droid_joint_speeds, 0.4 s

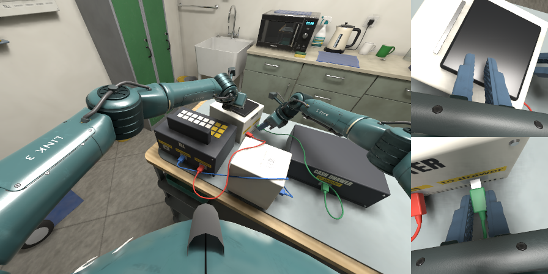R joints 72 34 -83 48 -79 53 -42, 665 -263 57, 35 37 -86, 73 -69 0, 17. L joints 87 -8 -102 43 -107 41 35, 678 -125 167, 61 -34 -72, -49 -87 1, 14. Torso joints 481. Base. Head 0 45. Camera 109 0 541, 71 0 -71, 0 -100 0

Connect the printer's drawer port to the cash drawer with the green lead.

[0.00, -0.04, 0.02, -0.05, 0.02, 0.01, -0.04, 0.92, 0.00, 0.00, 0.00, 0.00, 0.00, 0.00, 0.00, 0.87, 0.000, 0.000, 0.000, 0.000, 0.00, 0.00]
